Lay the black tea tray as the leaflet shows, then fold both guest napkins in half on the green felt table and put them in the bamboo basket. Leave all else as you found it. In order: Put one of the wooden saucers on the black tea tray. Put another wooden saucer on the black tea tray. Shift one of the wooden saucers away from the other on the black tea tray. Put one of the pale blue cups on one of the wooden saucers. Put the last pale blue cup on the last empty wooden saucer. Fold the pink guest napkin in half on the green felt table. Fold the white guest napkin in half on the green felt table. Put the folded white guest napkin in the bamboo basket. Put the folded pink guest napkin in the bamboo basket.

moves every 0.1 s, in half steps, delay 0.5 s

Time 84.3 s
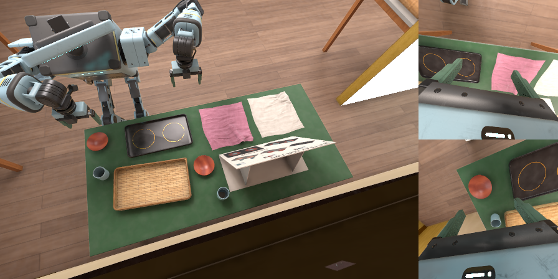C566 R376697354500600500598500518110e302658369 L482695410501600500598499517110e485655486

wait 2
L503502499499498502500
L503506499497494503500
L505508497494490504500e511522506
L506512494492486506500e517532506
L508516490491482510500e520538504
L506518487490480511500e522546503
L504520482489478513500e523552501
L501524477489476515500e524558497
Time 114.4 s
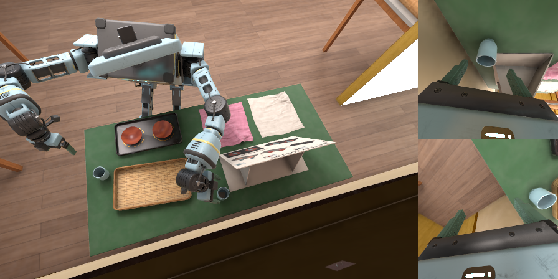C566 R344719331499599490599500487110e299677398 L522725290556583498505499600088e516679363

L509520497e502504501
L518536497e509516499
L524550497e513520498
L525550496
L524548497
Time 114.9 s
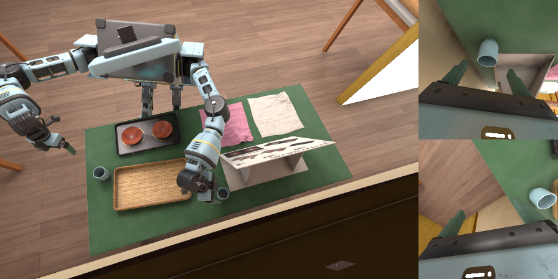C566 R344719331499599490599500487110e299677398 L522725289556583497505500600088e516679363

L522542499
L513524498
hold
hold
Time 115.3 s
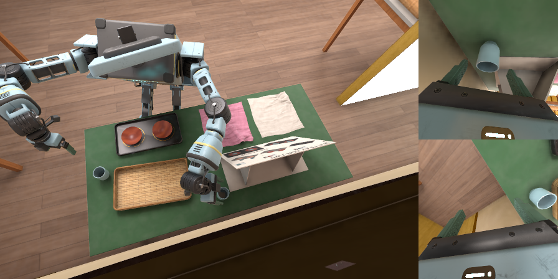C566 R344719331499599490599500487110e299677398 L526733289556583498505500600088e518683363

L497500501500500500460
L500500500500500500460
L500500500500500500460
L500500500500500500462
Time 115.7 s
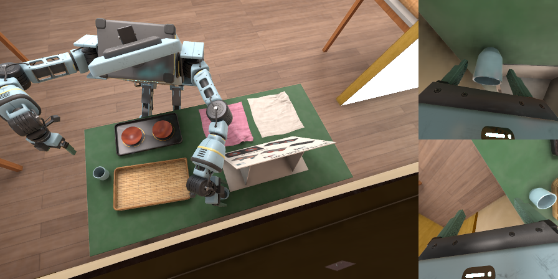C566 R344719331499599490599500487110e299677398 L530740288556583498505500600088e519686363

hold
hold
hold
hold
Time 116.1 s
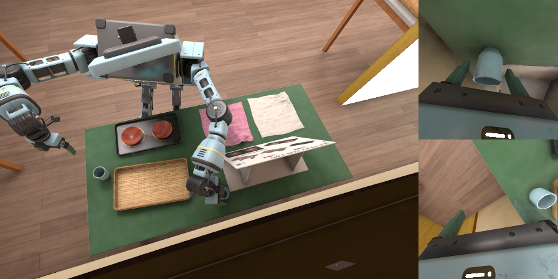C566 R344719331499599490599500487110e299677398 L530740288556583498505500600065e519686363

L497472503
L489442507500502500500
L466428520500510500500
L442432536500518500500
L424444544500520500500e522452524
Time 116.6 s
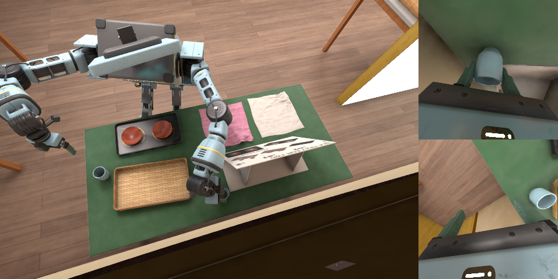C566 R344719331499599490599500487110e299677398 L530740288556583497505500600053e519686363

L417460553500520500500e513456519
L410474555502526501500
L408484556502532501500
L406494555500532500500
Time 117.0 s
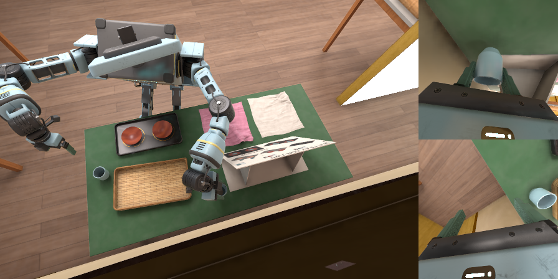C566 R344719331499599490599500487110e299677398 L522727292556583493512500599053e523678366

L405498557500532500500e491480503
L403500556502530501500
L403502556502530501500
L405502557502530501500
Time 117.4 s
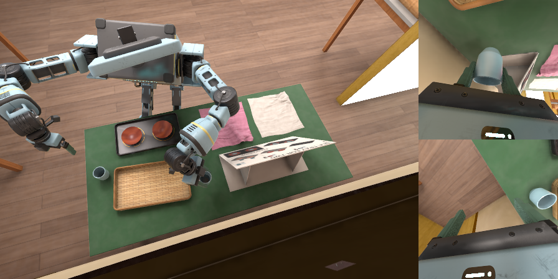C566 R344719331499599490599500487110e299677398 L503720304554582482532500595053e526670370

L405502557502528501500e463486490
L403500556500528500500e455482489
L403500556500530500500e449482489
L405500557502530501500e445488488
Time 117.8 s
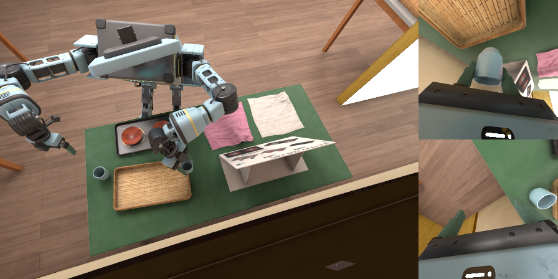C566 R344719331499599490599500487110e299677398 L482720316548582470553500585053e523667370

L405500557502528501500e441488489
L403502556500528500500e435486491
L403502556500530500500
L405506559502532501500
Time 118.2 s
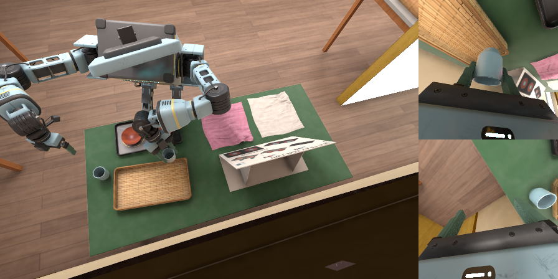C566 R344719331499599490599500487110e300677398 L461720329540582460571500571053e513664368

L405508557502532501500
R500500500 L405512557499530502500e422496501
L408516556499526502500
L425516547500520500500
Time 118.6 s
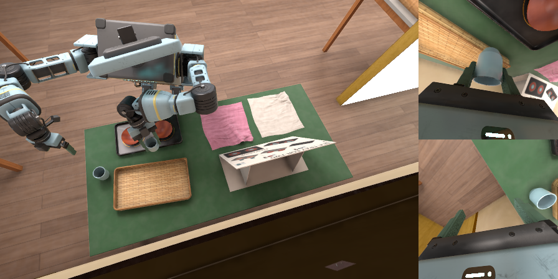C566 R344719331499599490599500487110e300677398 L440720341531582452585500553053e498661366

L444514534502516501500
L464510520502510501500
L482506511500506500500
L492502504
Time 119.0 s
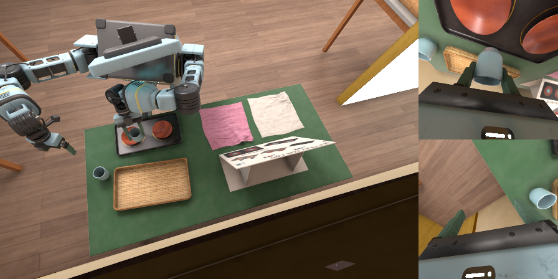C566 R344719331499599490599500487110e299677398 L417723355518582446595500532053e482661365

L497500501
hold
hold
L501524503
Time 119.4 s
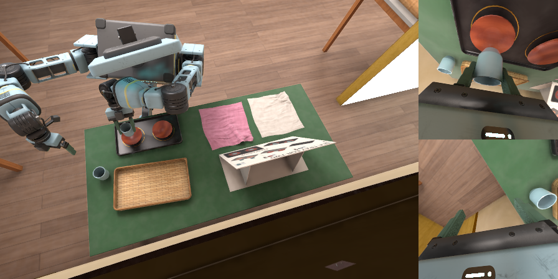C566 R344719331499599490599500487110e299677398 L410725359515583446597499525053e474663366

L500546506
L500548506e489518494
L499538504
L499530502
L500522500500500500525
